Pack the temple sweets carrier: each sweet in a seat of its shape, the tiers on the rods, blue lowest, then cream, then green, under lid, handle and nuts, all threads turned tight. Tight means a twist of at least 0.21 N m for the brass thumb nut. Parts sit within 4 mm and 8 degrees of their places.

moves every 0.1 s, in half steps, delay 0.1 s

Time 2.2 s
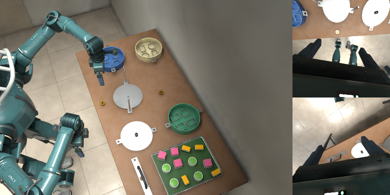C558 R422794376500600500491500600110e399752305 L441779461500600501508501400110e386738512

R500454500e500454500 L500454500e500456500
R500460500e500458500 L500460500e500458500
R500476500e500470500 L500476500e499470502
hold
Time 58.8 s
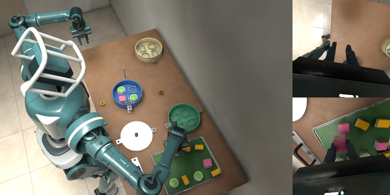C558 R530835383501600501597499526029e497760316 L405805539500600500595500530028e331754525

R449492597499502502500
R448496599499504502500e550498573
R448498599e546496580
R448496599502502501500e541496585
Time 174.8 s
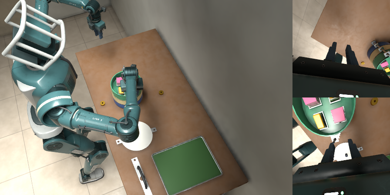C558 R478812450499599511599500512039e477751372 L425805554500600500571500430028e354748579

R508518389490502500500
R509524394490502498500
R510538402490504498500e456510434
R507550416492504498500
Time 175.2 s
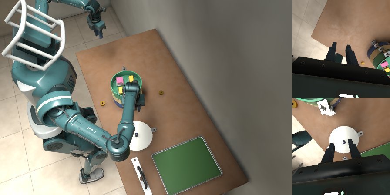C558 R480817427500600504600499510039e469754353 L425805554500600500571500430028e354748579

R505566434494502501500
R504578452
R504582470498500500500
R503580484498500498500
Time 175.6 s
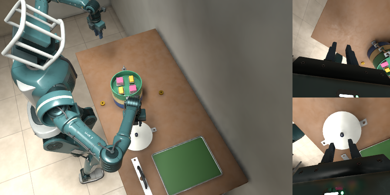C558 R481831415500600501600500508039e462758344 L425805554500600500571500430028e354747579

R499564494
R500546498
R500524500500500500500
R500510500
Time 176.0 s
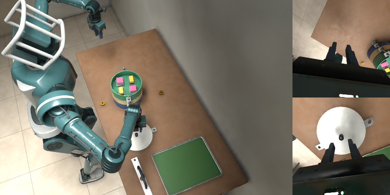C558 R481843413501600500600499508039e462762345 L425805554500600500571500430028e354747579

hold
hold
R500514500500500500495
R500530500
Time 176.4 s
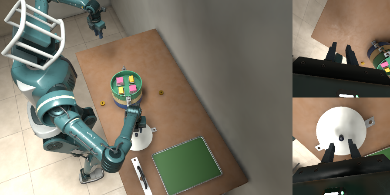C558 R481844413501600500600499508038e463763345 L425805554500600500571500430028e354747579

R500542500
R500544502e511510515
R500542500
R500532500
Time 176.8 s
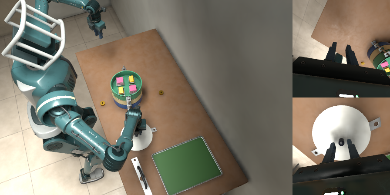C558 R481853414500600500600500508034e464765347 L425805554500600500571500430028e354748579

R500518500
R500508500
hold
hold
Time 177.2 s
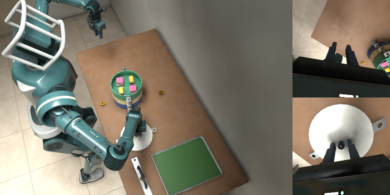C558 R481856414500600500600500508034e465767349 L425805554500600500571500430028e354748579

R500498500500500500466
hold
hold
hold
hold
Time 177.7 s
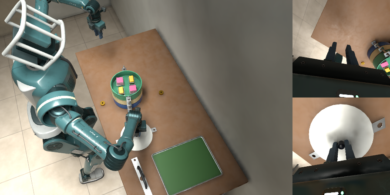C558 R481856414500600500600500508018e465767349 L425805554500600500571500430028e354748579

hold
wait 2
R500482500
R500458500
R500430500
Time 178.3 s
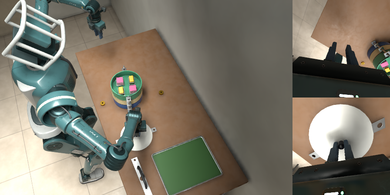C558 R481855413500600500600500508017e465766348 L425805554500600500571500430028e354748579

R500410500
R500400500
R500400502
R499400506500498500500e491466492 Le500498500
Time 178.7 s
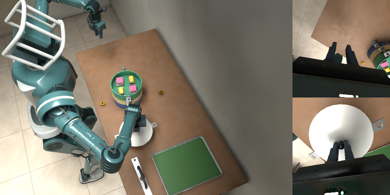C558 R481838413501600500600499508017e462761344 L425805554500600500571500430028e354748579

R498400512500494500500e498464500
R495404524500486500500
R492414539500476500500
R492436551500468500500
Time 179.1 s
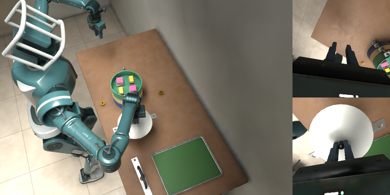C558 R481817416501600501599499513017e461754343 L425805554500600500571500430028e354748579

R488460559500464500500
R487480563500464502500
R487492565500462500500
R487498565500462500500
